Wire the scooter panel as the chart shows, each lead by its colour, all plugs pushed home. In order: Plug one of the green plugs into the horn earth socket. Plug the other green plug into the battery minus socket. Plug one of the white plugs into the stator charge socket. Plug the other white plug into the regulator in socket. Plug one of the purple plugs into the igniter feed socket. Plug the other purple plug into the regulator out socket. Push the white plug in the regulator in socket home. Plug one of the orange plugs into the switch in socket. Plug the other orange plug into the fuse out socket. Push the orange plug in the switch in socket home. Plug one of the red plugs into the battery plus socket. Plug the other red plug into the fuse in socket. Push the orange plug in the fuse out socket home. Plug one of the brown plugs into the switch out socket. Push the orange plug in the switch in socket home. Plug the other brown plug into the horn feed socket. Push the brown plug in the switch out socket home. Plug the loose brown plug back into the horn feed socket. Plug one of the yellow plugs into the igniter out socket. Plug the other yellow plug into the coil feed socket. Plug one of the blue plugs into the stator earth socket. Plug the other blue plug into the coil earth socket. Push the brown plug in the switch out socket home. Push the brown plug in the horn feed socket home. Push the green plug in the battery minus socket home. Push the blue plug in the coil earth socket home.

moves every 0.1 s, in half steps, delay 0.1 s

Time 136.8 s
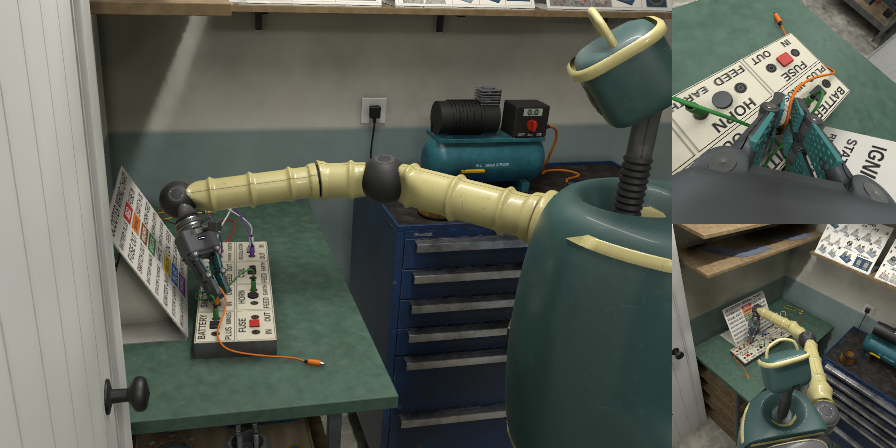C523 R436686592546572448426499433011e529633636

hold
hold
hold
R504508496
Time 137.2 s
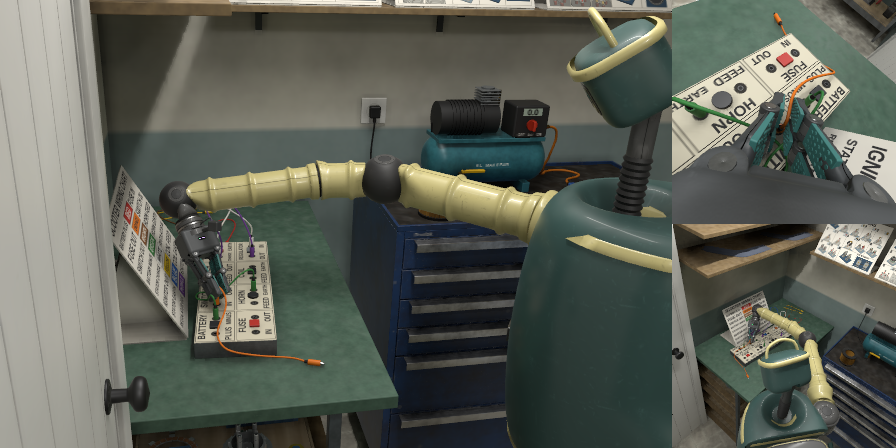C523 R436686592546572448426499433011e529633636

R501504499499500496515
R501502499
hold
hold
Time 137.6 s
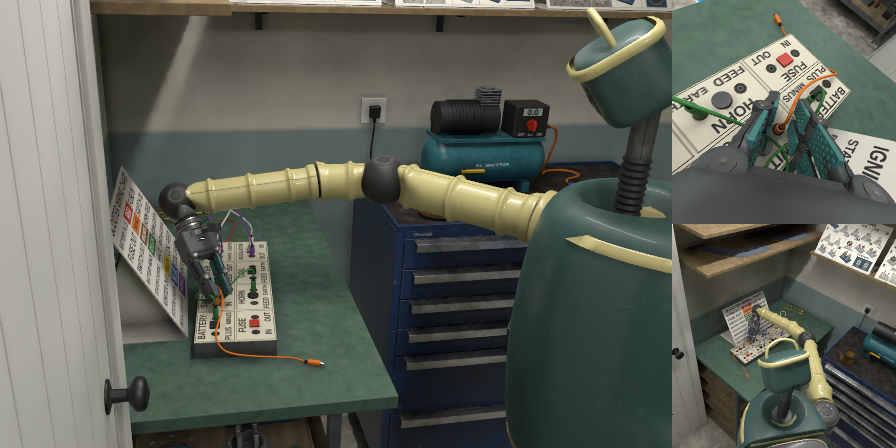C523 R437687592547571447426500433026e529634636

R499498501
R492486509503500503500
R482472518506500506500
R475458526514500511500
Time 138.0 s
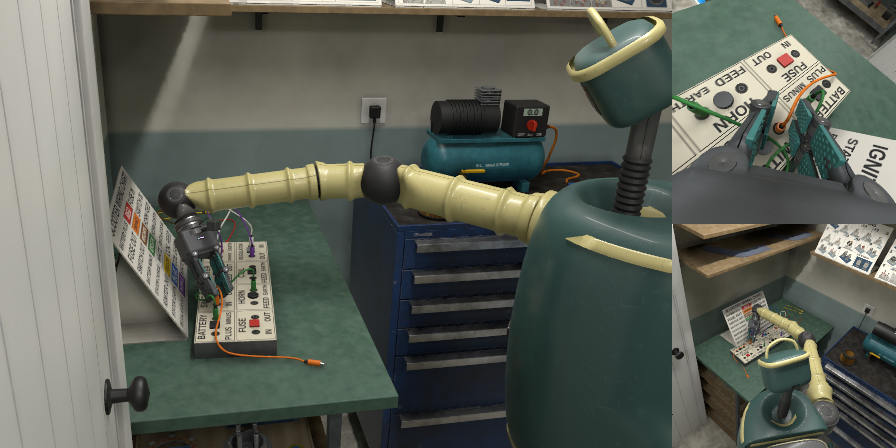C523 R435685593546572448426500433026e528631634

R470450533523500520500
R466444537527500524500
R469442537527504524500e513442507
R492448511523522517500
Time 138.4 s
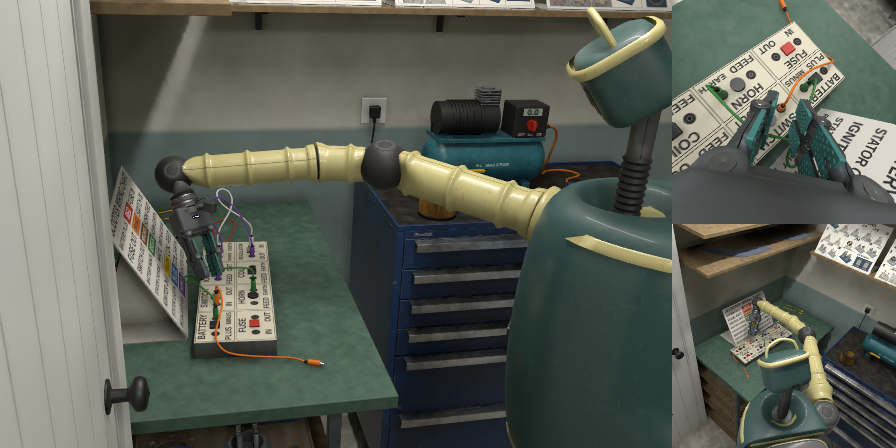C523 R429674600535585461425500433026e529619634

R523458483516544510500
R549476459511558508500
R562490443511564506500e588454585
R568498435511566503500e579454568
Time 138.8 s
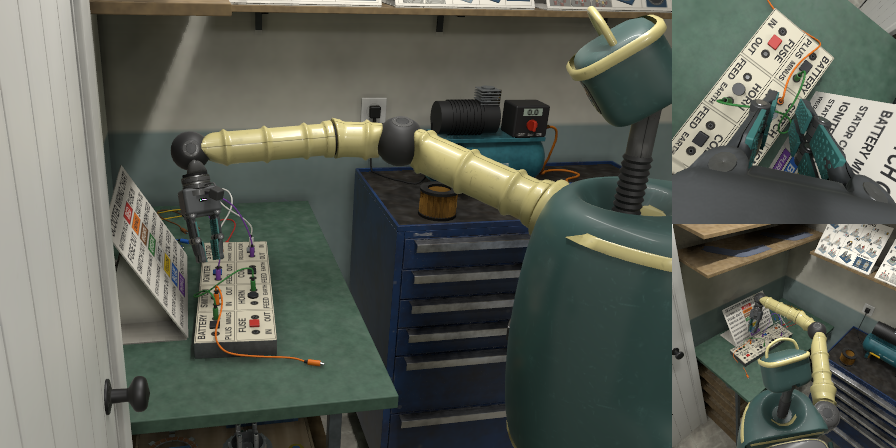C523 R434667596515592464408500462026e544608650

R566500433510566501500e568446548
R566500436511566500500e557436528
R565500438513568499500e547430513
R565502438511568497500e535422496
